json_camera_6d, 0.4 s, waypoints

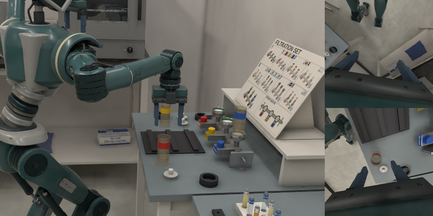R 19 46 1314, -4 94 33, 99 1 11, 66. L -389 -358 1771, -5 94 33, -72 -27 64, 110. Base. Camera 1391, 5 -94 -33
{"right": {"position": [0.019, 0.046, 1.314], "rotation": [-0.096, -0.332, 0.938, 0.994, 0.009, 0.105], "gripper": 0.066}, "left": {"position": [-0.389, -0.358, 1.771], "rotation": [-0.691, 0.207, -0.693, -0.721, -0.265, 0.640], "gripper": 0.110}, "base": [0.000, 0.000, 0.000]}

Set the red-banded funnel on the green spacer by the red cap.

{"right": {"position": [0.008, 0.063, 1.319], "rotation": [-0.096, -0.334, 0.938, 0.994, 0.013, 0.106], "gripper": 0.066}, "left": {"position": [-0.388, -0.358, 1.771], "rotation": [-0.691, 0.207, -0.693, -0.721, -0.265, 0.640], "gripper": 0.110}, "base": [0.000, 0.000, 0.000]}
